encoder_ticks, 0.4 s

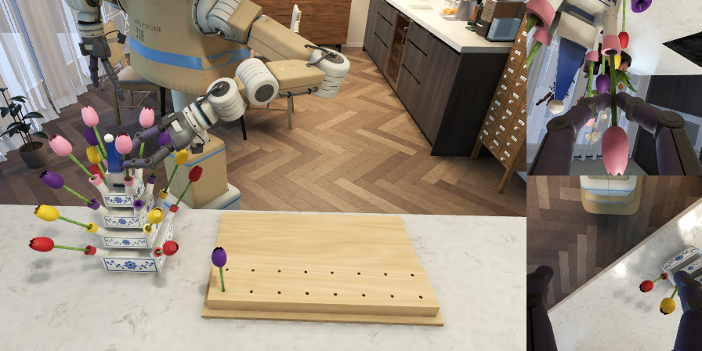R joints 116 -16 -89 87 -84 25 104, 282 37 340, 0 0 -100, 0 100 0, 126, tips 0 -74 146, 0 74 147. L joints -37 66 38 124 -35 -1 1, 422 396 324, 81 -41 -43, 32 91 -28, 1, tips 0 8 146, 0 -9 147. Torso joints 742. Base. Camera 678 1019 714, -59 -57 -57, -69 73 0
3368,1867,1030,3035,1088,2336,3231,126,0,-74,146,0,74,147,1626,2804,2483,3455,1645,2035,2054,1,0,8,146,0,-9,147,742,0,0,2048

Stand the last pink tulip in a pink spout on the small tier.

3368,1867,1030,3035,1088,2336,3231,126,0,-74,146,0,74,147,1626,2804,2484,3455,1645,2035,2054,12,0,17,146,0,-17,147,742,0,0,2048
